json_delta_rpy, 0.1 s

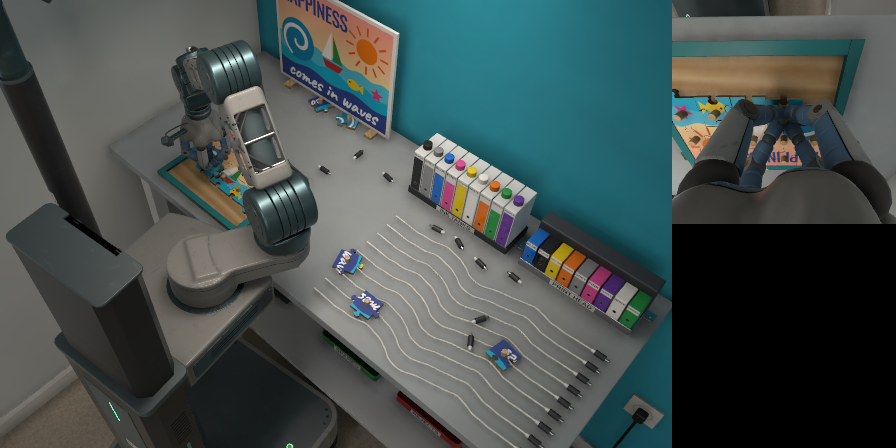R 351 279 44, 0 0 -100, 79 62 0, 6, tips 0 -13 157, 12 0 157, 0 13 157, -13 0 157. Base. Camera -429 -682 1270, 51 37 -77, 60 -80 1

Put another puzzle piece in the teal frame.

{"arm": {"position": {"x": -0.2, "y": 0.4, "z": -2.5}, "grip": 0.00}}
